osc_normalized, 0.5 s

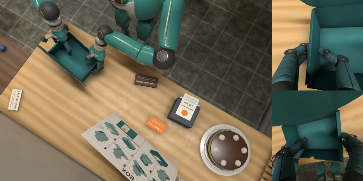R 487 -68 120, 24 11 -96, -23 -96 -17, 90, tips 0 -36 146, 12 68 143, -12 73 142. L 482 67 30, 60 -7 -80, -11 -99 1, 8, tips 0 9 142, 12 -17 146, -12 -15 145. Base. Camera 636 466 1105, -17 -13 -98, -57 82 -1

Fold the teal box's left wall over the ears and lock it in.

[0.109, 0.348, 0.076, 0.509, -0.069, -0.140, 0.75, 0.000, 0.195, -0.072, 0.000, -0.155, -0.008, 0.000, -0.153, -0.005, 0.000, 0.000, 0.000, 0.000, 0.000, 0.000, 1.00, 0.000, 0.003, 0.008, 0.000, -0.011, 0.009, 0.000, 0.000, 0.000, 0.000, 0.000, 0.000]
